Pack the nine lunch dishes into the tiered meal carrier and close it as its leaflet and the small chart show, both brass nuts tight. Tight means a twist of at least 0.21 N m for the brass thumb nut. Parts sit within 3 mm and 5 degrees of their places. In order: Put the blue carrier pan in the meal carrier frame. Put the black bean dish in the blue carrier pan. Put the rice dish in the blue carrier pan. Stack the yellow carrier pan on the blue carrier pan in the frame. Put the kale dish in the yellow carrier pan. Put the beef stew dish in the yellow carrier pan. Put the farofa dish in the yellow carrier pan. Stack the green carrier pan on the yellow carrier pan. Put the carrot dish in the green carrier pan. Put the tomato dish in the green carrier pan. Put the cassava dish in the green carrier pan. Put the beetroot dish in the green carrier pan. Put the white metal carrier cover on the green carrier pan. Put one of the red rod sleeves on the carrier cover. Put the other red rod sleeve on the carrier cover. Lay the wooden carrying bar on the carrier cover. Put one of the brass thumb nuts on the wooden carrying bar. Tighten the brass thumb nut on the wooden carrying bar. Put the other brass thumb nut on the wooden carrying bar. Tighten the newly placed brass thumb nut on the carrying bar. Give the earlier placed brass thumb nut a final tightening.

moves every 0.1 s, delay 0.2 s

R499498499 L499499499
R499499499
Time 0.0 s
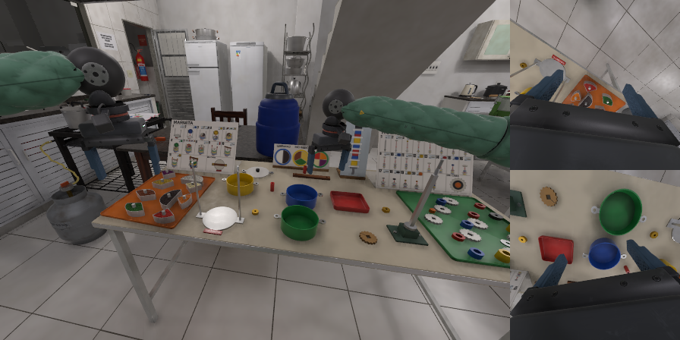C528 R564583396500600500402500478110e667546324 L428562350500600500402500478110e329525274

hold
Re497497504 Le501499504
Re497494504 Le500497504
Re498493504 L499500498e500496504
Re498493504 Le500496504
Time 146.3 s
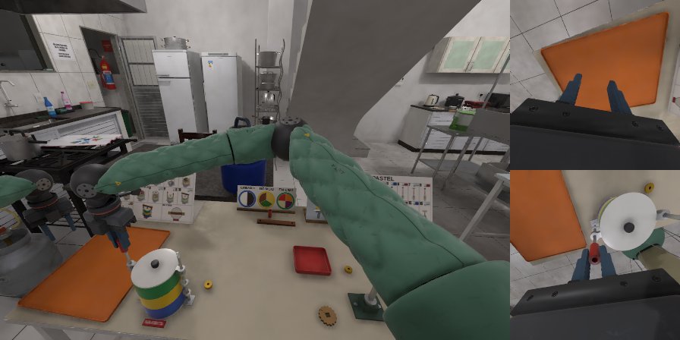C528 R407622349500600500598500482018e530545370 L328641379500600500558500581048e317562254

R503501499
R501500500
R499500501
R500499499
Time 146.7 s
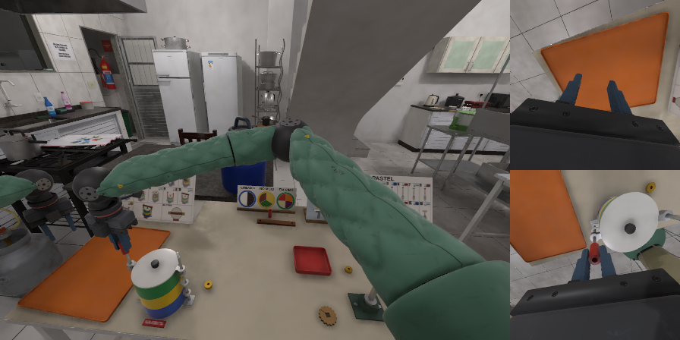C528 R407624349500600500598500482018e530546370 L328641379500600500558500581048e317562254

R502499497
R503499499
R502499502
R500499500
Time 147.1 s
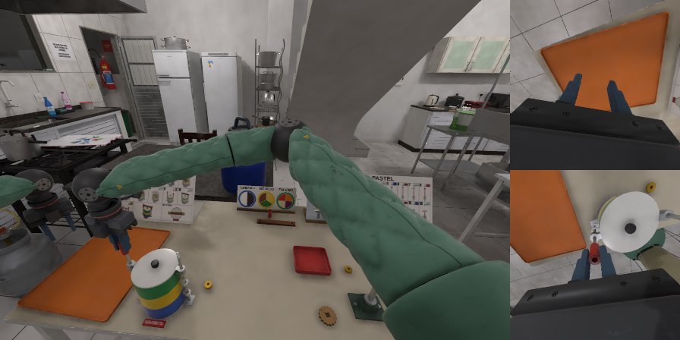C528 R407624349500600500598500482018e530546370 L328641379500600500558500581048e317562254

R499499498
R500501498
R502502499
hold
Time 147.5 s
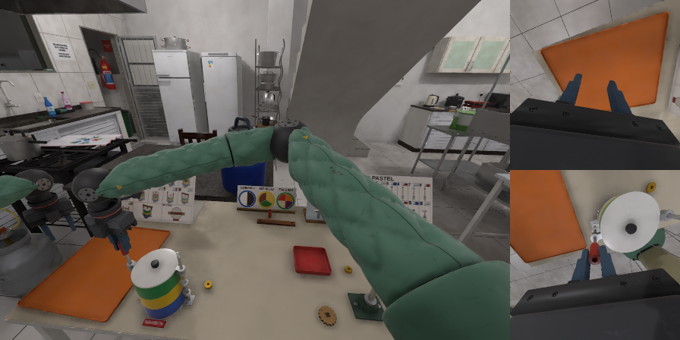C528 R406624349501600500598499482018e529546370 L328641379500600500558500581048e317562254

hold
hold
R502505499
R502513499
R501519499
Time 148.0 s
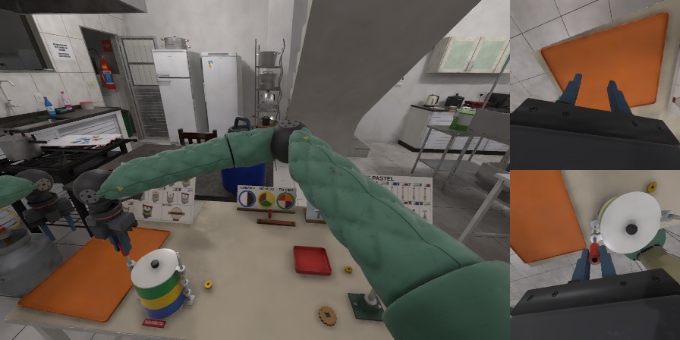C528 R407625349500600500598500482018e530547370 L328641379500600500558500581048e317562254

R501522500e490514499
R501517499e492511499
R501508499e495512500
R502502499e496510500
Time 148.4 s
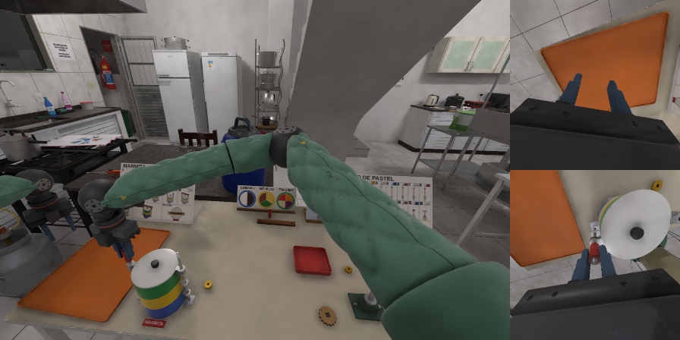C528 R407635349500600500598500482018e528551370 L328641379500600499558500581048e317562254

Re495506499
hold
hold
R501499499500500500516
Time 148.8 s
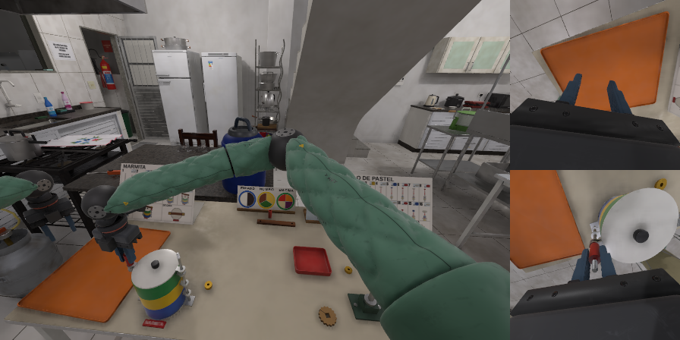C528 R407636349500600500598500482018e529552371 L328642379500600500558500581048e317562254

hold
hold
hold
R501497499
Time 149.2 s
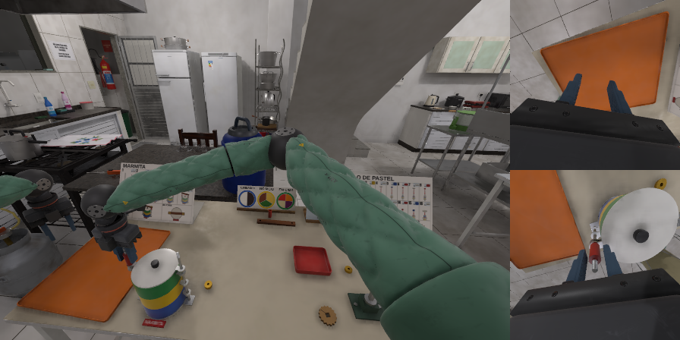C528 R407636349500600500598500482034e528552370 L328641379500600500558500581048e317562254

R501491500
R502483500
R502472499
R502462499500500500504
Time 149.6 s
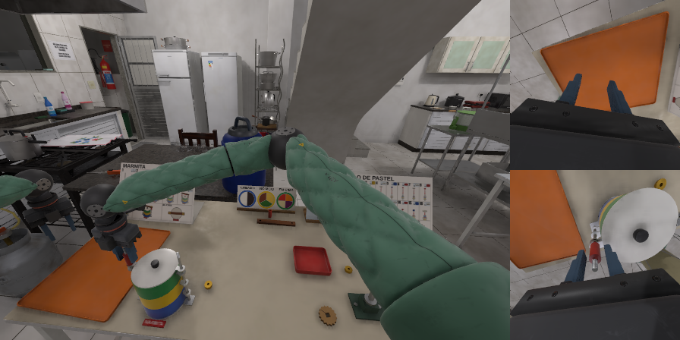C528 R407635349500600500598500482034e529551370 L328641379500600500558500581048e317562254

R507458504500501500500
R514459510500502500500
R525474521500503500500
R534491529500505500500
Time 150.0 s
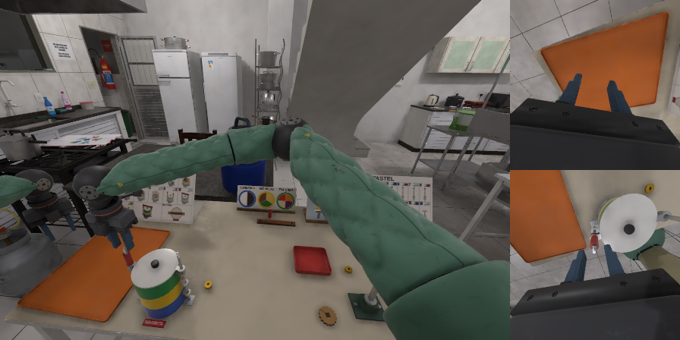C528 R409618350500600500598500481038e534541370 L328641379500600500558500581048e317562254

R540506535500506500500
R543513538500506500500
R544517538500506500500
R544517537500507500500
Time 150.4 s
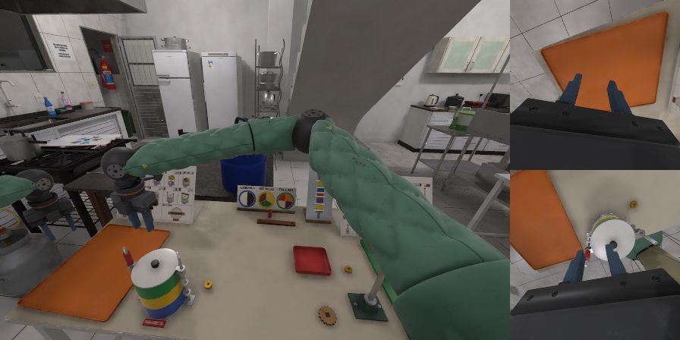C528 R421615362500600500597500475038e546541373 L328641379500600500558500581048e317562254

R545516538500507500500e535513503
R544516538500506500500e531513502
R544517537500506500500e530515501
R544518537500506500500e528516500
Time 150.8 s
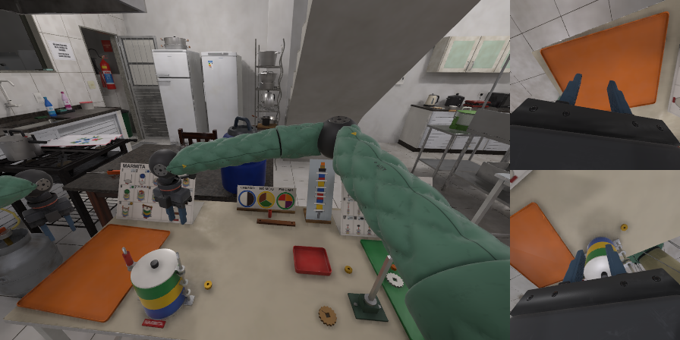C528 R440623379500600500594500466038e565546374 L328641378500600500558500581048e316562253

R545519539501507500500e528517499
R543517538501507500500e526514498
R544518537500506500500
R544518536500506500500
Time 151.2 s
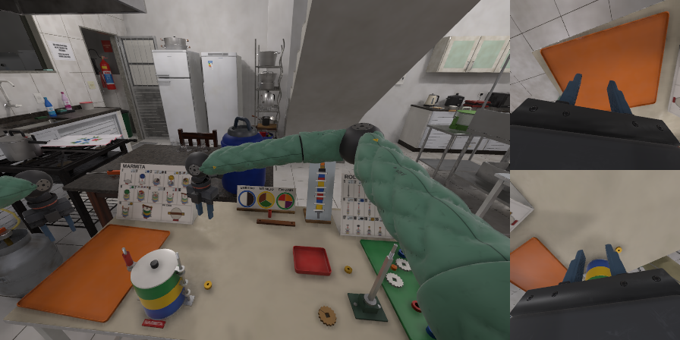C528 R461633398500600500589500455038e585552373 L327641378500600500558500581048e316562253

R544519537500506499500
R543519537501506500500
R544520538501507500500
R545520538500507500500e511516498
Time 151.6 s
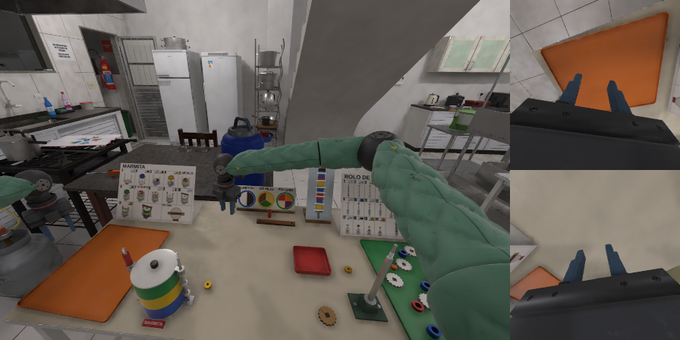C528 R479642415500600499585499447038e597557371 L327641378500600500558500581048e316562253

R544520537500506500500e509515498
R542520536501506500500e506517499
R544520538501506500500e504519500
R543519537501506500500e501518500
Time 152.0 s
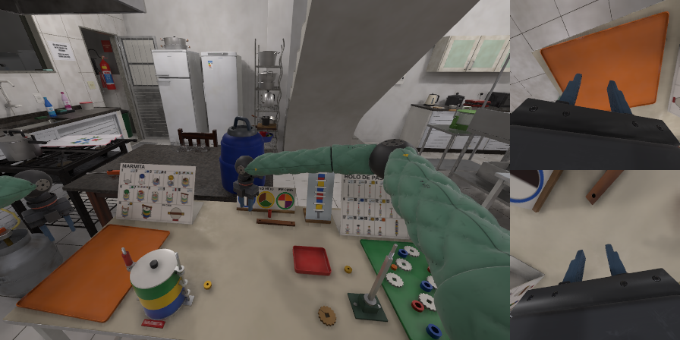C528 R496650430500600499580500440038e603561370 L327641378500600500558500581048e316562253

R541520534500506500500e497518501
R538517532500506500500
R529515523501504500500
R519514514501502500500
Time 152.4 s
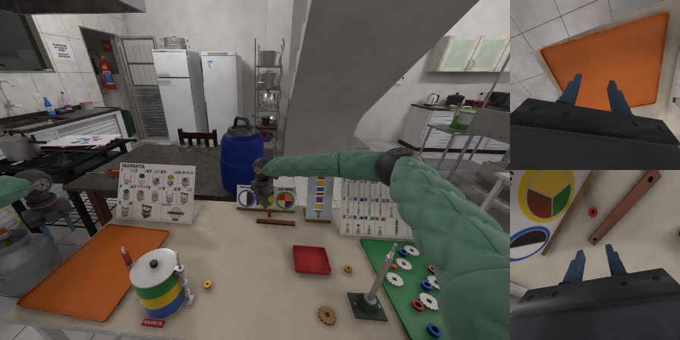C528 R514660447500600499574499433038e608567368 L327641378500600499558500581048e316562253

R509508508
R503505502
R501502499
hold
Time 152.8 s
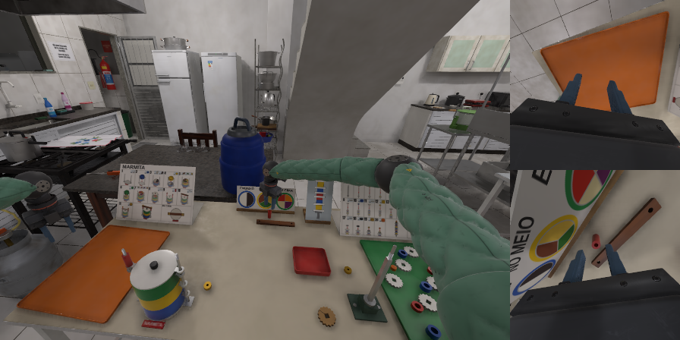C528 R523667454500600499571500430038e609572367 L327642378500600499558500581048e315562253

hold
R501498499500501500500
hold
hold
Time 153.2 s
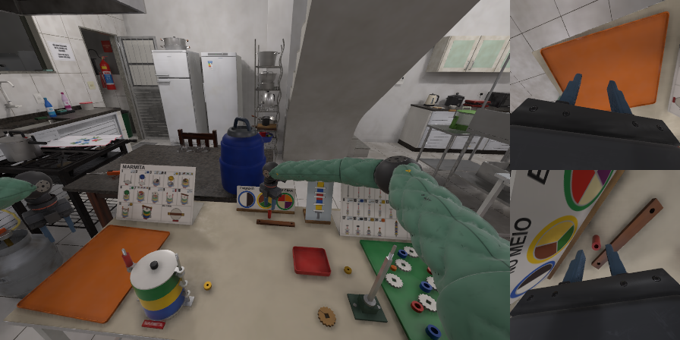C528 R523668454500600500571500430038e609572368 L327642378500600500558500581048e316563253

hold
R501499499
hold
R501500499
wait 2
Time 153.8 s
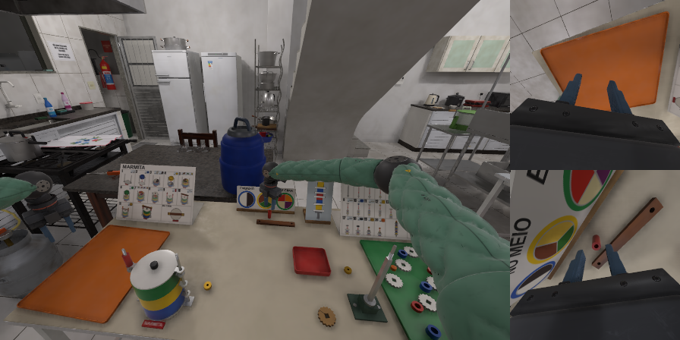C528 R523668454500600500571500429038e608572368 L327642378500600500558500581048e316563253

hold
R502505498
R502514497
R502522498
R502524499
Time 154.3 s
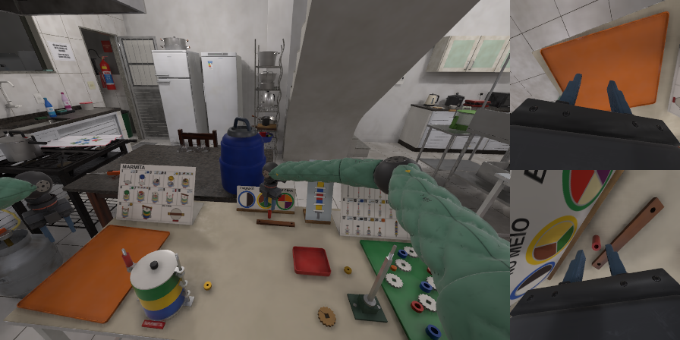C528 R523669454500600500571500429038e608573368 L327642378500600500558500581048e316562253

R501519498
R501510499501499500462
hold
R502499499500500500500
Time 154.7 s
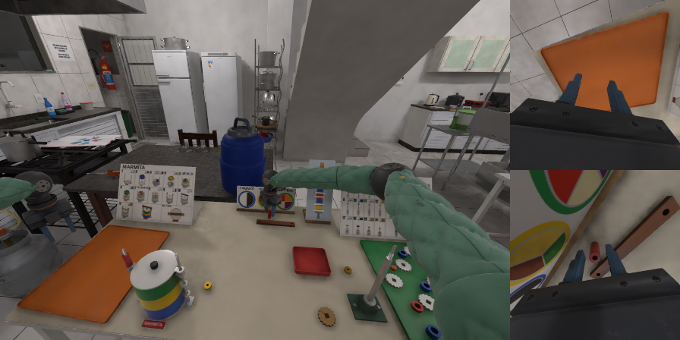C528 R523679454500600499571500429038e607578368 L327642378500600499558500581048e316562253

hold
hold
hold
R501499499
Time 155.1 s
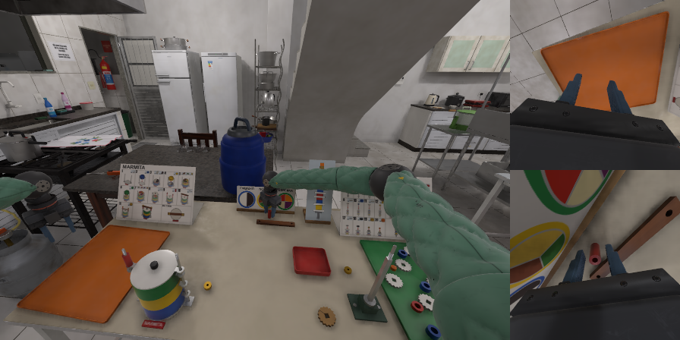C528 R524680454500600500571500430038e607578368 L327642378500600500558500581048e316562253

hold
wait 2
R501492498
R499484496500499500500
R492475487500497500500
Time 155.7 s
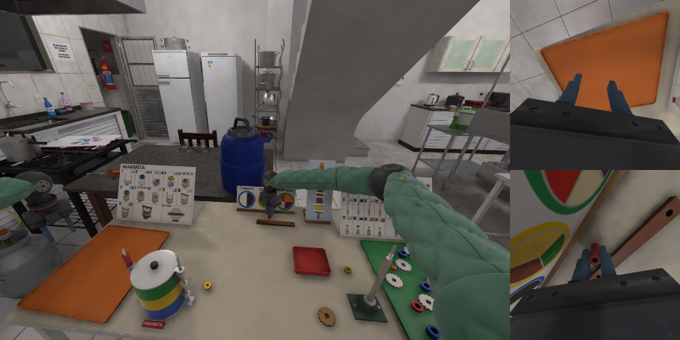C528 R524680454500600500571500430018e607578368 L327642378500600500558500581048e316563253

R484470476500494500500
R477469465500490500500e499485501
R472470457500488500500e497486502
R470471455499488500500e495487502
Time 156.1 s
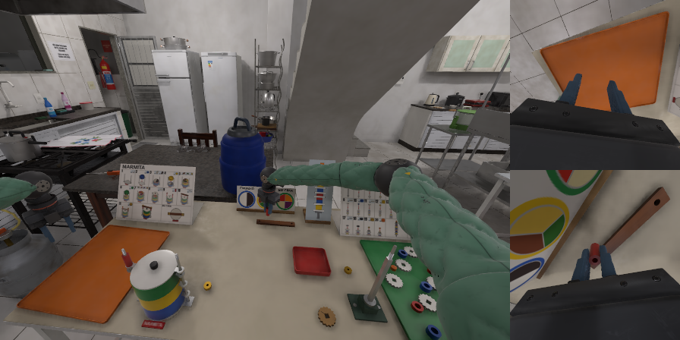C528 R520671448500600500575500433018e610573367 L327642378500600499558500581048e315562253

R469471454499488500500e492489503
R468470454499488500500e490487504 Le504499511
R470472454499488500500e488489504
R469471453499487501500e485490505
